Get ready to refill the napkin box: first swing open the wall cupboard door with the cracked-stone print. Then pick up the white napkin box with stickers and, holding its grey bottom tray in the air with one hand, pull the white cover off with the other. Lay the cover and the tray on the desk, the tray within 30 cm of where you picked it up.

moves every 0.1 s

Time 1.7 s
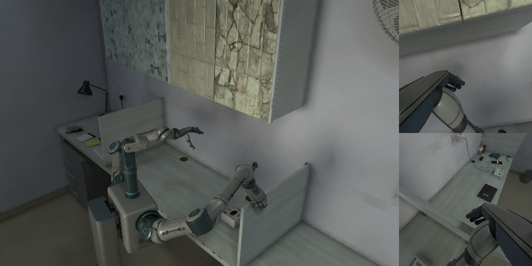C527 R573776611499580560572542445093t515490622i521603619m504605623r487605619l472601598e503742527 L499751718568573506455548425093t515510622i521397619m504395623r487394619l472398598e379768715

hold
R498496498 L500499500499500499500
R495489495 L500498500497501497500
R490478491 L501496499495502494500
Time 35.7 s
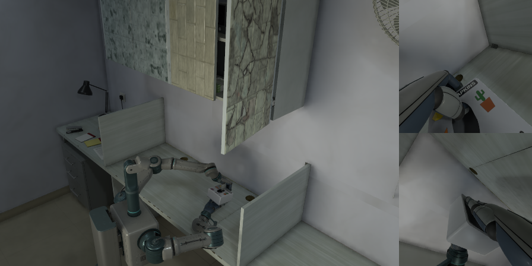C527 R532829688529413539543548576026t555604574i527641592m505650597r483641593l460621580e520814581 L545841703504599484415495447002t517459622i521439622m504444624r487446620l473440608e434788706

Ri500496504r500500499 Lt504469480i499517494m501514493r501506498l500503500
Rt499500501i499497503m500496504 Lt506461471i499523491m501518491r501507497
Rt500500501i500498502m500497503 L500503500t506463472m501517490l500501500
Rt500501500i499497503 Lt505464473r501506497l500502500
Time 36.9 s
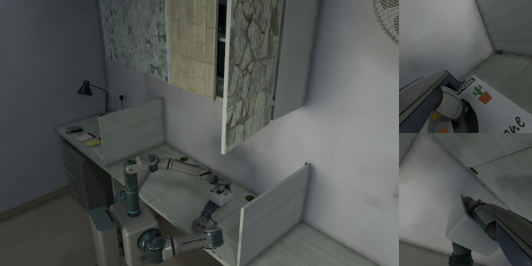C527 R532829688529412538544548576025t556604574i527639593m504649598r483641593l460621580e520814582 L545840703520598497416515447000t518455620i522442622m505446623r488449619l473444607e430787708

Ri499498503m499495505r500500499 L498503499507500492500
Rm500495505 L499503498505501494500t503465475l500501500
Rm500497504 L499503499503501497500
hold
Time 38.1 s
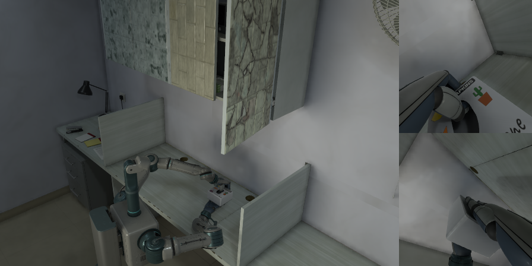C527 R531828688529412538544547577025t556604574i526640593m504649598r483641592l460621580e520814582 L545839703517598495416512447000t517456620i520441622m504446624r488448619l473445607e429786708

Rm500499501r500500501 L501498500497501504500t496499500i501501500m500504498r500501500
L500498500498500502500t497500500i500499500
Rm501500500 Li500498500m500504498r500500499
Ri500500501 Lt498499499
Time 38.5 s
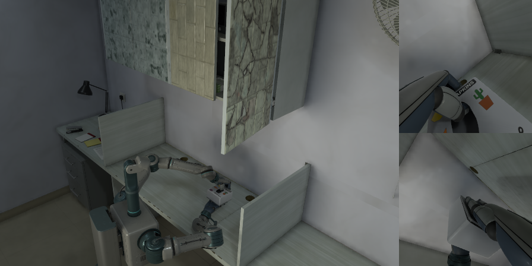C527 R532828688529412538544547577025t556604574i527640592m504649598r483642593l460621580e520814582 L545839703514599493415509447001t516459621i521440622m504446624r487448619l472445607e430786707

Rr500501499
Ri500501500m501500499
Lr500499500
Rm500500499
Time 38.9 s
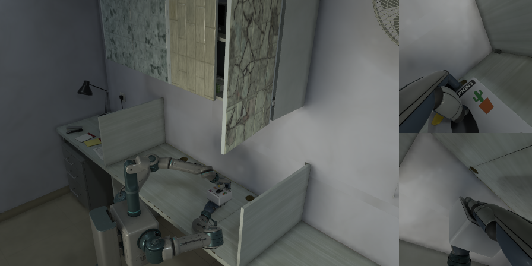C527 R532828688529412538544547577026t556604574i527640592m505650597r483642592l460621580e520814582 L545839703515599493415509447002t516459621i521439622m504446623r487447619l472445607e430786707

Rm500501499 Lt499498500m500503499
Lt499499500m500502499
L500501499501500499500t500499500m500501500
L500502499502500498500t500501500i500499501m500499500r500499500l500499500
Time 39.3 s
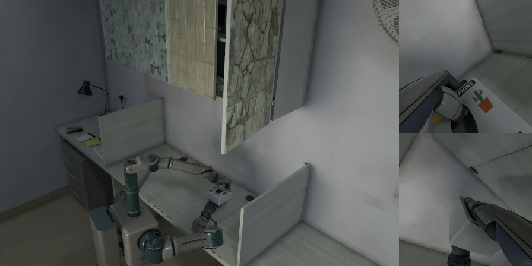C527 R532828688529412538544547577027t556604574i527641592m505651596r483643592l460621580e520814582 L545839703516599494416510447002t516460622i521439622m504445624r487447619l472445607e430786707

L500502500t500504500i500496501m500497500r500497500l500496501
L499502500501500498500t500506500i500494501m500493500r500493500l500493501
L499500500502499497500t500508500i500498500m500492499r500492500l499491501
Ri500498502 L498497500503497495500t499509501i500501500r500493500l500493500
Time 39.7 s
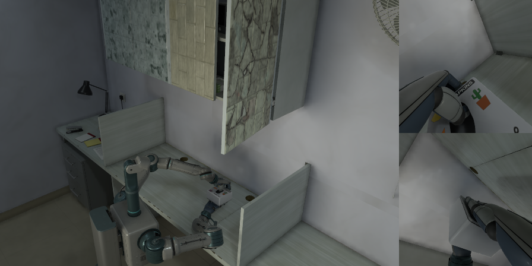C527 R532829688529412538544547577027t556604574i527641592m505651596r483643591l460621580e520814582 L545839703519598497417515447013t516465621i521435623m504438623r487439619l472438608e429786708

Ri500499500 L498494501505495492500t499508501
Rr499499501 L497491500506494489500t499503501r500498501
Rr499500500 L497490500506494488500t500500501l500499500
L497491501506494489500t500498500m500501500
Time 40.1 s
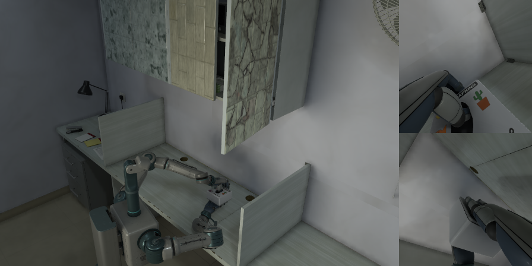C527 R532828688529412538544547577026t556604574i527640592m505651596r482642592l460621580e520814582 L544835703535594507425532442018t515470623i521437623m504436623r487436620l472435608e426784709

Ri500500501r500499501 L498493500504495492500
Rr501499501 L499495500503497495500
L500498500502499497500
Ri500500499
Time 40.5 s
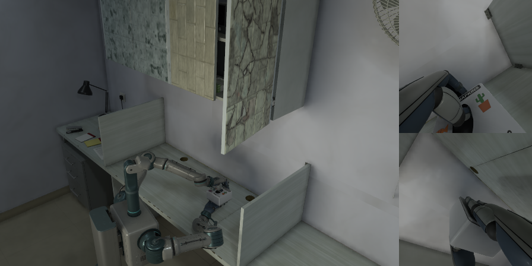C527 R532828688529412538544547577026t556604574i527640593m505651596r483642592l460621580e520814582 L544833703541590512430540441016t515468622i521437623m504437623r487436620l472434608e424783709

Ri500500499
Rr500499501
Lt500495500i500505499m500505500r500506500l500506500
Ri500500501
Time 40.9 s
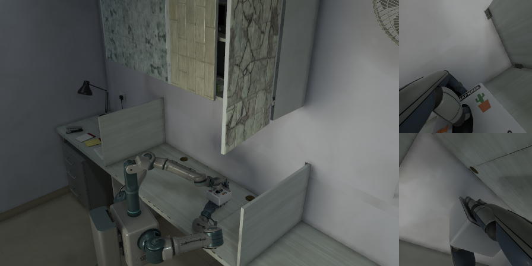C527 R532828688529412538544547577026t556604574i527640592m505651596r482642592l460621580e520814582 L544833703541590512430540441012t515466622i521439622m504440623r487439620l472437608e424783709

Lt500495500m500505500r500506500l500507500
Rr500499501 Lt500495500i500497501m500505500r500506500l500507499
Lt500496500m500505500r500506500l500506499
Ri500500499r500499502 Lt500495500m500505500l500501500
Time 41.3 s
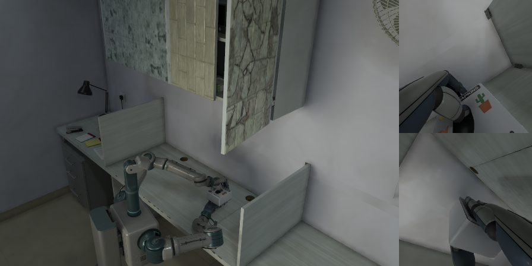C527 R532828688529412538544547577026t556604574i527640593m505651596r482641593l460621580e520814582 L544833704541590512430540441005t515462623i521438623m504446623r487447620l472444607e424783709

Lt501493497i500503499m501501499r500501499l501498500
Rr500499501 Lt502483492i499510498m501503498l501498500
Rr499500500 Lt504475486i499515496m501506496l501502500
Ri500500501 Lt503475486m500508496
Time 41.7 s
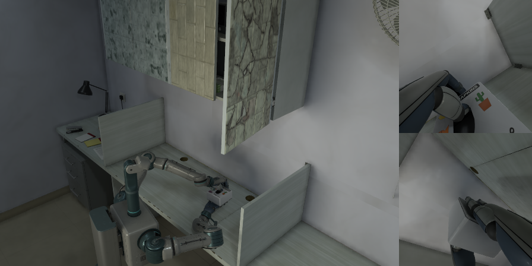C527 R532828688529412538544547577026t556604574i527640592m505651596r482641593l460621580e520814582 L544833703541591512430540441000t516458621i520441622m504447622r487447619l472443608e424783709

Rr500499501 Lt503475487i500515496m500509496r500501500l501500500
Ri500500501r501500500 Ll501501500
Ll501502500
Ri500500499 Li499512496
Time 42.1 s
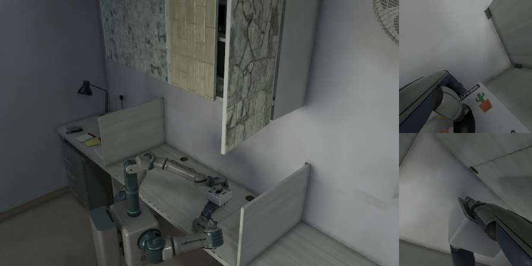C527 R532828688528412537544547577026t556604574i527640593m505651596r483642593l460621580e520815582 L544833703541591512430539441000t516458621i522442622m503448622r487447619l473443607e424783709

Ri500501499
Ri500500499
hold
Rl500499501
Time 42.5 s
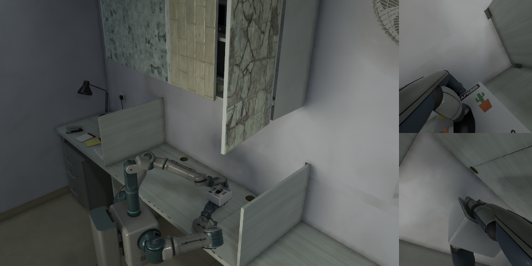C527 R532829688528412537544547577026t556604574i527640592m505651596r483642593l460621580e520815582 L544833703541591512430539441000t516458621i521442622m503448622r487447619l473443607e424783709

Rt499500500
Rl500499500
Ri500500501l500498502
L500500500
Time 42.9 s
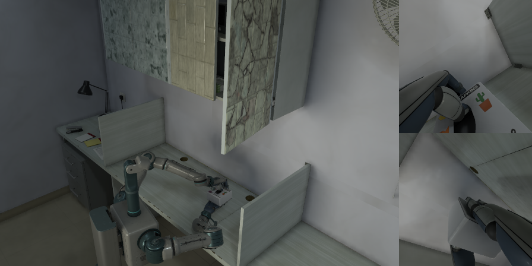C527 R532828688528412537544547577026t554604574i527640592m505651596r483642593l460621580e520815582 L544833703541591512430539441000t516458621i521442622m503448622r487447619l473443607e424783709

Rt501500500l500498502 L500498500
Rt501499500l500498502 L500495500
Rl500498502 L500490500e498500501
Rt498500500i500500499l500498502 L500485500
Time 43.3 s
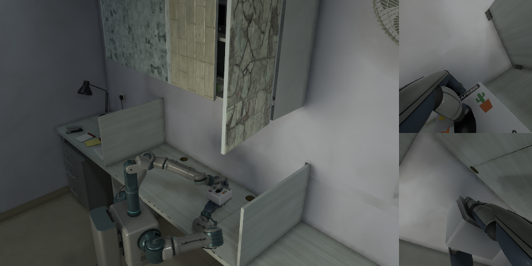C527 R532828688528412537544547577027t555603574i527640593m505651596r483642593l460619582e520814582 L544830703541591512430540441000t516458621i521442622m503448622r487447619l473444607e424783709

Rt500501500l500499501 L500482500
Rl500500501 L500481500t502476488
Rt501500500l500501500 L500483500
L500488500
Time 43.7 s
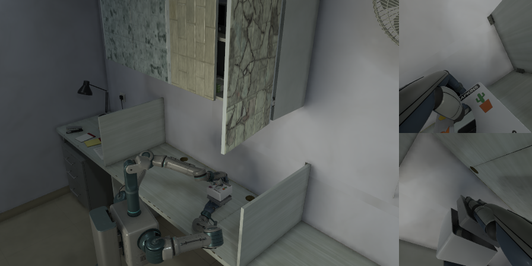C527 R532828688529412538544547577026t555604574i527640592m505651596r483642593l460619583e520814582 L544823704541590512430540441000t515458621i521442622m503448622r487447619l473444607e423781708

Rl500502498 L500493500
hold
Ri500500501l500501499
Rr499500500
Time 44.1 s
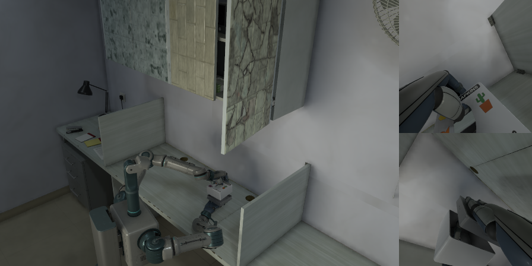C527 R532828688529412538544547577027t555604574i527640592m505651596r483642593l460621581e520814582 L544822704541590512430540441000t515458621i521442622m503448622r487447619l473444607e423780708

hold
Rl500500499
hold
Ri500500499l500499500
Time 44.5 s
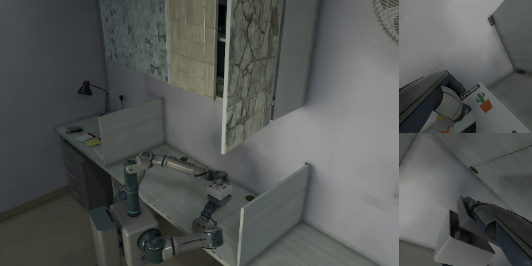C527 R532828688529412538544547577026t555604574i527640593m505651596r482642592l460620580e520814582 L544822704541590512430540441000t515458621i521442622m503448622r487447619l473444607e423780708

Rl500500501 L498500502
L494500508500499500500
L488500516
L480500526500499500500
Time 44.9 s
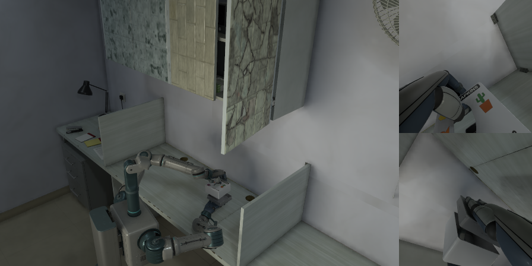C527 R532828688529412538544547577026t555604574i527640592m505651596r482642592l460620581e520814582 L540822708541590513431540440000t515458621i521442622m503448622r487447619l473444607e420780709

Rl500500499 L474499535500498500500t501477489
Ri500500501 L470499541500498500500e466514513
L469500543500497500500e465516512
L468501545
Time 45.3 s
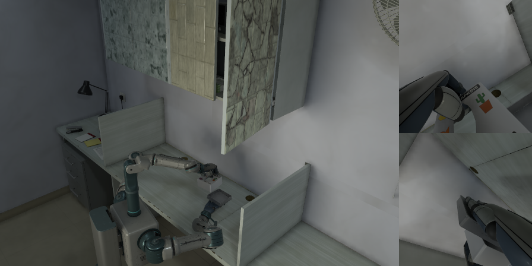C527 R532828688529412538544547577027t555604574i527640592m505651596r482642592l460621581e520814582 L527822726541590514433540438000t515458621i521442622m503448622r487447619l473444607e406786715

L469504542500498500500
Ri500500499 L472511538500498499500
L477521533501498500500
L481533527
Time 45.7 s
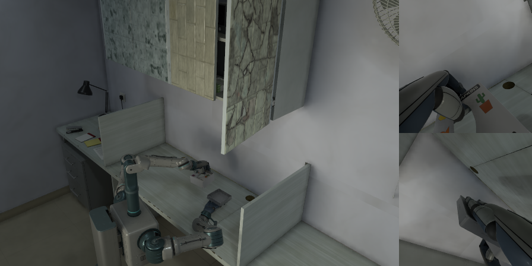C527 R532828688529412538544547577026t555604574i527640592m505651596r482642592l460621581e520814582 L516829742541590516435541436000t515458621i521442622m503448622r487447619l473444607e393792717

L485542522500499500500
L487548518
Ri500500501 L489551516
L491550513
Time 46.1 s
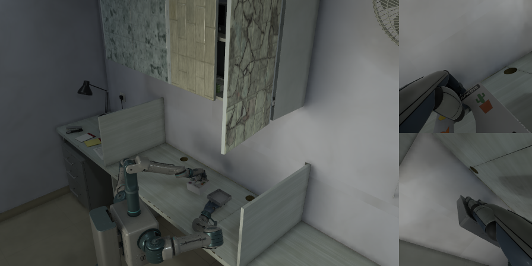C527 R532828688529412538544547577027t555604574i527640592m505651596r482642592l460621581e520814582 L511850750541590516435541436000t515458621i521442622m503448622r487447619l473444607e389800718

L493548510
L496543506e503514502
Ri500500499 L498535503i499512496m502509496l499502500e505514502
Ri500501499 L499526500
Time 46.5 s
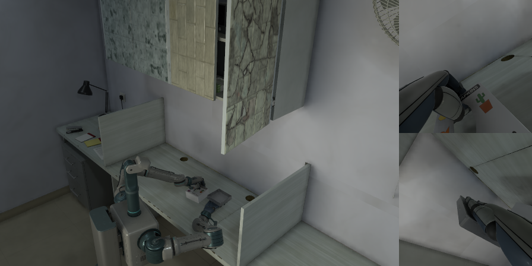C527 R532828688529412538544547577026t555604574i527640592m505651596r482642592l460621581e520814582 L509867752541590516435541436000t515458621i521443622m505448622r487447619l472444607e391806719

Ri500500499 L500517500
L500510500t501478489m500508495l501503499
L500506500
hold
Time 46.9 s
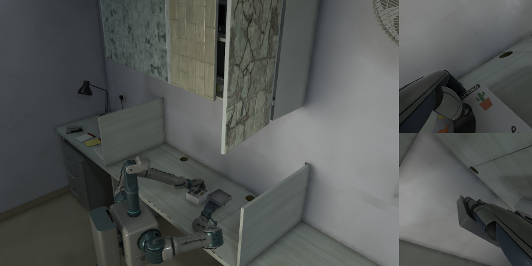C527 R532828688529412538544547577026t555604574i527640592m505651596r482642592l460621581e520814582 L509871752540590516435540436000t515458621i521442622m506448622r487448619l473446607e393807719

L499502500t502477489l500498500
Ri500500501 Lm499507497l500496501
hold
L500501500t501485494i499509498m500505498l500499500
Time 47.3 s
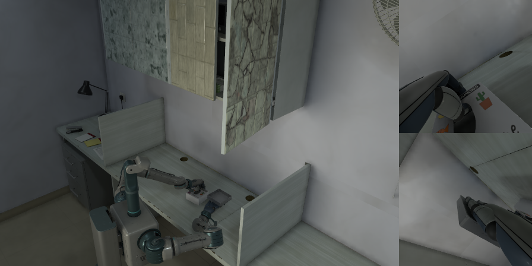C527 R532828688529412538544547577027t555604574i527640592m505651596r482642592l460621581e520814582 L509871752540590516435540436000t515458621i521441622m504448622r487448619l473442608e393807719

Lt500497499i500502499m501502499l499500500
Lt500502500i500499500m501499499r500498500l500502499
Lt500504499i500498500m501496499r500496500l499498500
Lt500507500i500495500m501491500r500490500l500495500
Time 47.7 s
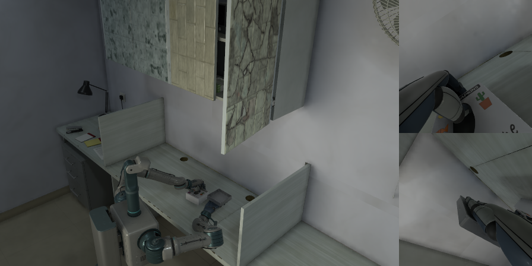C527 R532828688529412538544547577026t555604574i527640593m505651596r482642592l460621581e520814582 L509871752540590516435541436005t515461621i521438623m505445622r487445619l472442607e393807719

Lt500520500i500482500m500482501r500480501l498485501
Lt500519501i500483500m499484501r500484500l498485501
Lt500512500i500492499m499488500r500488500l500488500
Li500501499m499495500l501494499
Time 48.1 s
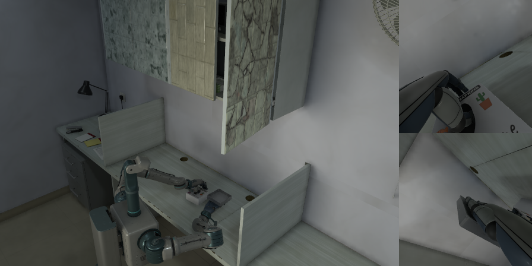C527 R532828688529412538544547577026t555604574i527640593m505651596r482642592l460621581e520814582 L509871752541590516435541436039t515479622i521423623m505427623r487427619l471426608e392807719

hold
hold
Li500501500
hold
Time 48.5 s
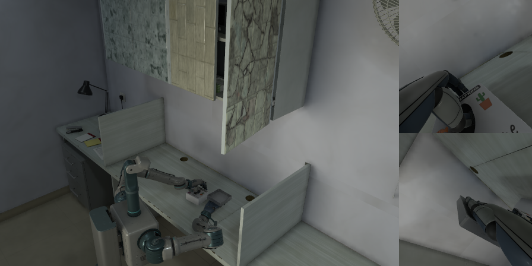C527 R532828688529412538544547577026t555604574i527640593m505651596r482642592l460621581e520814582 L509871752541590516435541436038t515479621i521426623m505426623r487425619l472424608e392807719

L499500499
L498500499
L498500498
L498500498
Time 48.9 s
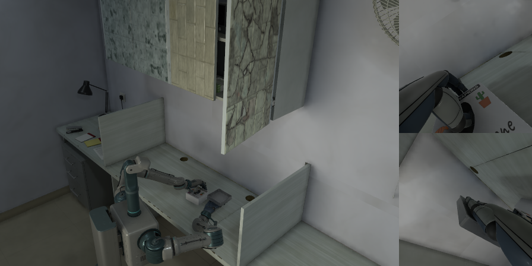C527 R532828688529412538544547577026t555604574i527640593m505651596r482642592l460621581e520814582 L508871751541590516435541436038t515479621i521426623m505426623r487425619l472424608e392807719

L498500498
L497500498
L497500497
L498499497
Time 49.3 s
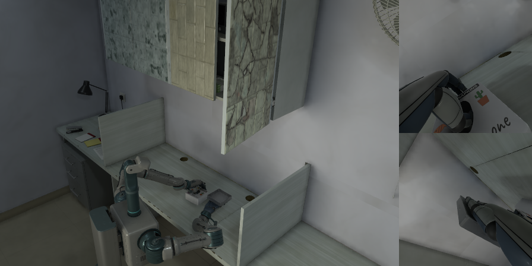C527 R532828688529412538544547577026t555604574i527640593m505651596r482642592l460621581e520814582 L507871750541590516435541436038t515479621i521426623m505426623r487425619l472424608e390808719

L498497498
L497495499
L495492498
L494488496
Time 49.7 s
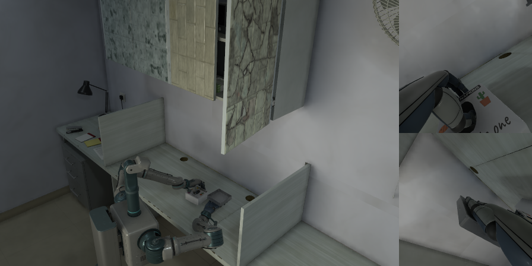C527 R532828688529412538544547577026t555604574i527640593m505651596r482642592l460621581e520814582 L506869750541590516435541436038t515479621i521426623m505426623r487425619l472424608e388807719

L493483496
L493478497
L494471498
L497466497
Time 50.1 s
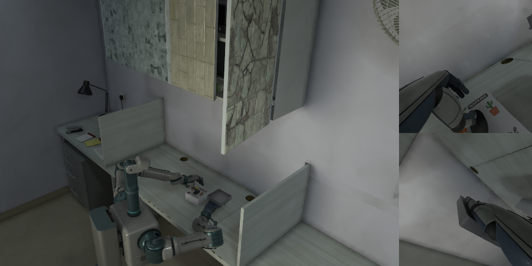C527 R532828688529412538544547577026t555604574i527640593m505651596r482642592l460621581e520814582 L503858748541590516435541436038t515479621i521426623m505426623r487425619l472424608e383806718

L502460495
L506456491
L511454487
L515457483500501501500
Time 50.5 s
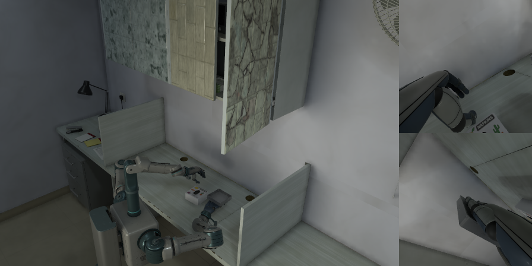C527 R532828688529412538544547577026t555604574i527640593m505651596r482642592l460621581e520814582 L506839744541590516435541436038t515479621i521426623m504426623r487425619l472424608e382802717

L521466478499502502500e519482501
L527474473499503503500e526481501
L531486467498505505500e533481500
L535492463498506505500e538479497
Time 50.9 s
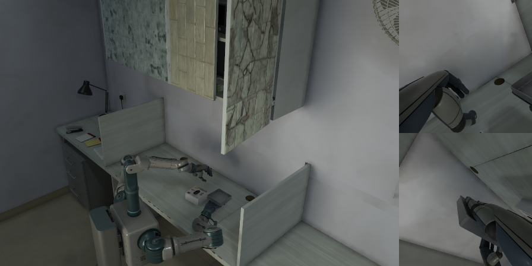C527 R532828688529412538544547577026t555604574i527640593m505651596r482642592l460621581e520814582 L518829731536592512429536439038t515479621i521426623m504426623r487425619l472424608e393793717

L537496461498506506500e541478494
L538497461498506506500e543482492
L537498461498506505500
L535499463498506505500
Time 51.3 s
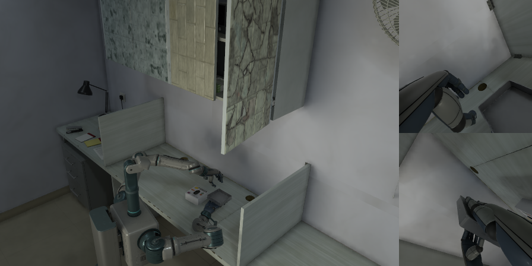C527 R532828688529412537544547577026t555604574i527640593m505651596r482642592l460621581e520814582 L534828714529595506421528445038t515479621i521426623m504426623r487425619l472424608e411785714

L530502469498505505500
L524506475498504503500
L515509484499502502500
L507508492500501501500
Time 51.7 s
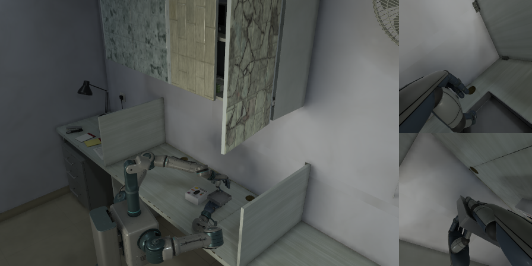C527 R532828688529412538544547577026t555604574i527640593m505651596r482642592l460621581e520814582 L543831705524597503417522448038t515479621i521426623m504426623r487425619l472424608e424783709

L502505498
L500502500
L500500500
hold
